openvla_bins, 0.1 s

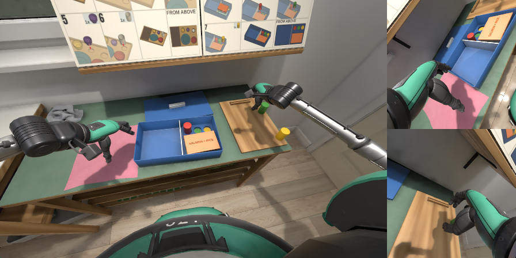R 273 -125 636, 1 37 93, 8 -93 37, 52, tips 15 13 124, 24 80 125, 6 80 125, -10 41 66, -21 39 60. L -253 55 480, -1 59 81, -37 75 -55, 96, tips 15 12 123, 21 -106 124, 4 -106 125, -13 -107 122, -28 -104 102. Base. Head -8 49. Camera 567, 1 -59 -81

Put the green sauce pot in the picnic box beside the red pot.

146 124 133 128 128 128 139 128 128 128 128 128 128 128 128 128 128 128 128 128 128 128 128 128 128 128 128 128 255 128 128 128 128 128 128 128 128 128 128 128 128 128 128 128 128 128 128 128 128
